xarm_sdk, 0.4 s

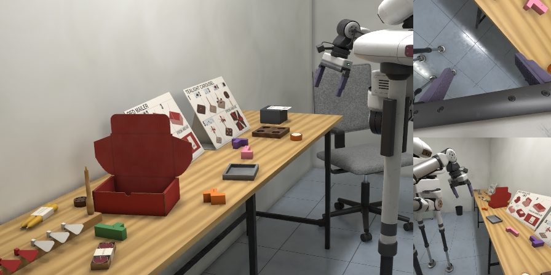R 500 0 304, 21 25 -94, 97 -15 17, 110. Base. Camera -802 1534 639, 78 -58 -25, -61 -79 -5
arm.set_servo_cartesian([499.7, 0.4, 304.2, 169.5, -16.1, 84.5])
arm.set_gripper_position(850)
base.move(0.0, 0.0, 0.0)

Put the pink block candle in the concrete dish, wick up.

arm.set_servo_cartesian([555.6, 14.6, 271.3, 169.4, -14.5, 78.8])
base.move(0.1, -0.2, 0.0)
